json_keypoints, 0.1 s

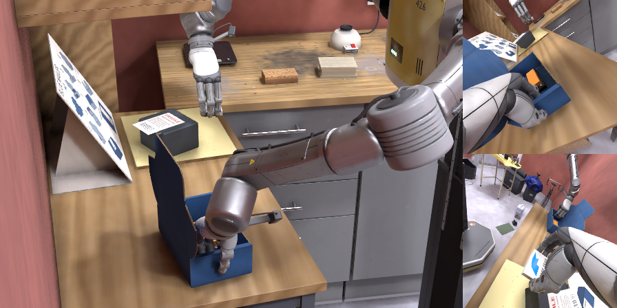R 490 -320 138, 0 0 -100, 13 99 0, 57, tips 12 13 134, 25 86 135, 6 87 135, -11 86 131. L 610 206 36, 0 0 -100, -8 100 0, 4, tips 17 -42 133, 26 -61 135, 7 -62 134, -11 -61 131. Base. Camera 896 1332 911, -23 -85 -47, -96 27 -1
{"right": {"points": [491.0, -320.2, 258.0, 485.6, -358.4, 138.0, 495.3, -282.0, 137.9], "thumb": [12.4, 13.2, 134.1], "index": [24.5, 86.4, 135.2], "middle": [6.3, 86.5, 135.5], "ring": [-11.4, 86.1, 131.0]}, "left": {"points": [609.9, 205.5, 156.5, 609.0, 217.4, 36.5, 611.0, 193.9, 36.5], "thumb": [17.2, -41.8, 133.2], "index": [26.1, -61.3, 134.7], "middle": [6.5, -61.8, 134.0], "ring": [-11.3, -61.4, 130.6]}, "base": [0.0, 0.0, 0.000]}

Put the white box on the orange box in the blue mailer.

{"right": {"points": [514.6, -272.4, 258.0, 510.7, -302.9, 137.9, 518.2, -241.4, 138.0], "thumb": [13.5, 31.7, 132.0], "index": [23.7, 76.5, 134.2], "middle": [6.2, 79.6, 134.4], "ring": [-11.1, 84.0, 131.0]}, "left": {"points": [610.8, 205.9, 155.5, 610.1, 216.0, 35.5, 611.8, 196.1, 35.4], "thumb": [10.2, -70.8, 120.3], "index": [22.3, -45.1, 127.7], "middle": [6.0, -54.4, 130.5], "ring": [-11.2, -57.1, 129.4]}, "base": [0.2, 0.0, 0.000]}
